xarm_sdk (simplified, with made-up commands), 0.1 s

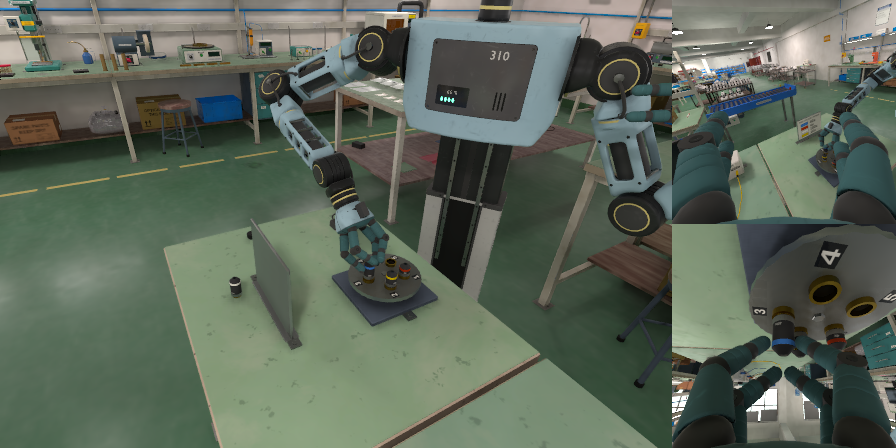R 339 -106 101, 29 63 -72, -91 41 0, 25, tips 18 -21 131, 19 19 131, -19 8 128, -19 -10 128. L 309 289 476, 49 -87 -7, -87 -48 -16, 112, tips 19 66 131, 19 -66 131, -19 -66 131, -19 66 131. Base. Camera 975 134 596, -76 -40 -51, -47 88 2
right.set_servo_cartesian([339.0, -105.8, 100.9, -179.7, 43.6, -114.1])
right.set_gripper_position(187)
right.move_thumb(18.5, -21.4, 130.8)
right.move_index(18.6, 19.3, 130.9)
right.move_middle(-18.6, 7.8, 128.0)
right.move_ring(-18.6, -9.8, 127.9)
left.set_servo_cartesian([309.0, 289.3, 476.3, -113.9, -80.0, -127.0])
left.set_gripper_position(850)
left.move_thumb(18.6, 66.1, 131.0)
left.move_index(18.6, -66.2, 131.0)
left.move_middle(-18.6, -66.2, 131.0)
left.move_ring(-18.6, 66.1, 131.0)
base.move(0.0, 0.0, 0.0)

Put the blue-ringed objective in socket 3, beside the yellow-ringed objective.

right.set_servo_cartesian([335.8, -102.1, 103.6, -179.9, 36.5, -90.2])
right.set_gripper_position(277)
right.move_thumb(18.4, -26.4, 130.8)
right.move_index(18.6, 26.1, 130.9)
right.move_middle(-18.6, 22.8, 130.0)
right.move_ring(-18.6, -22.8, 129.9)
left.set_servo_cartesian([309.3, 289.4, 476.3, -113.7, -80.0, -127.2])
base.move(-0.1, 0.1, 0.0)
